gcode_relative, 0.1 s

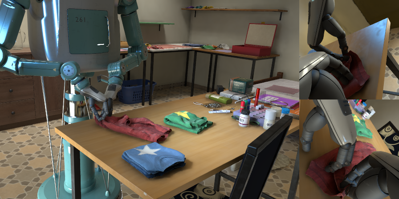R 311 -70 35, 0 0 -100, 69 72 0, 0, tips 9 50 120, 22 53 125, 4 56 125. L 272 7 18, 6 -6 -100, -72 69 -9, 50, tips 15 -14 124, 21 -79 125, 5 -79 126. Base. Camera 1267 -648 440, -71 64 -28, 66 75 4

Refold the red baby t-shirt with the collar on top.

T2 G91 G1 X-0.5 Y0.5 Z0.1 A0.0 B0.0 C0.0 S49.3
T2 M100 (middle) 0.0 1.1 -0.5
